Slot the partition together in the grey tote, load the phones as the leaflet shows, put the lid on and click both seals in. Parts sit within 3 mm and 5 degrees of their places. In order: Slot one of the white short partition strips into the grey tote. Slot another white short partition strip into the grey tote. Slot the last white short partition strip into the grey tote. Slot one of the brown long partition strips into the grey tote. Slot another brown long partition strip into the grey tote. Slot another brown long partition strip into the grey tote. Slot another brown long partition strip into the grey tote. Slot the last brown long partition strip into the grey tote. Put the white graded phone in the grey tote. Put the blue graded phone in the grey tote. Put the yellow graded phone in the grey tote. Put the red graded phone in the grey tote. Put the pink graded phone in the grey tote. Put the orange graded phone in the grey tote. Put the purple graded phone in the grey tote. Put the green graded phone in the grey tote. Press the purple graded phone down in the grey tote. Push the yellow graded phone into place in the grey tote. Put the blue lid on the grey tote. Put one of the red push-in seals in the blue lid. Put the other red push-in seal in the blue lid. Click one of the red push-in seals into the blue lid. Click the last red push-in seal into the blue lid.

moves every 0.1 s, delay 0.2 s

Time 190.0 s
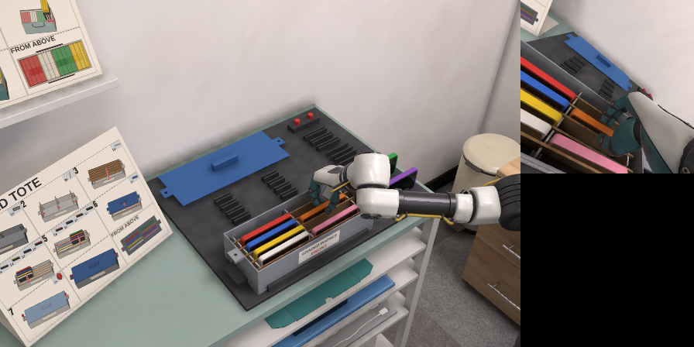C542 R533757508495600506443492582019t515530625i524563625m506563626r490540561l479538557e629720471

Rr500500502
R501496499r500500502
R502486499r500500502
R505475501
R518472508501500498500
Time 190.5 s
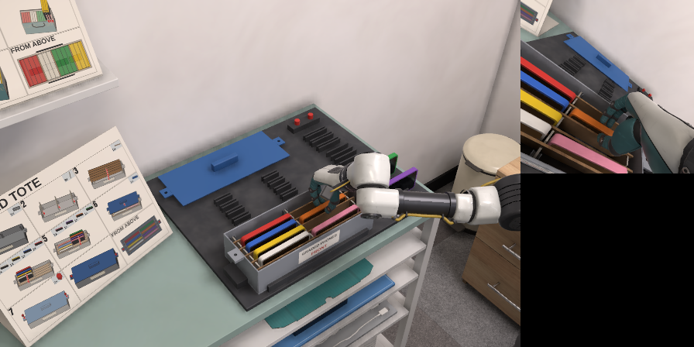C542 R533756508495600506443492582017t515531625i523563625m506563626r490540565l478539559e629720471

R533478515503500496500
R545488520504500494500
R550495522504500493500
R552499523504500493500
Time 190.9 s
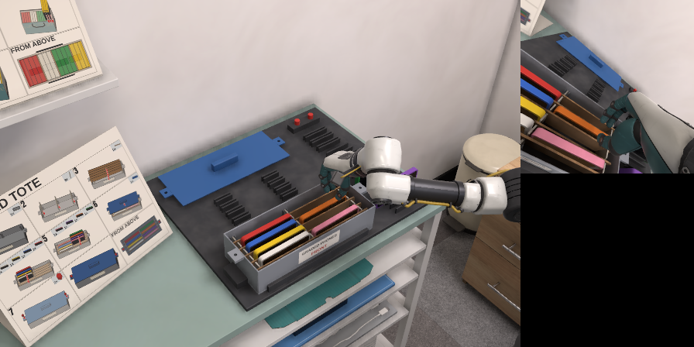C542 R541748512498600509443492582017t515531625i523562625m506563626r490540566l478539559e633719477

R552500523504500493500
R551501523504500494500
R549502523503500494500
R543506522503500495500
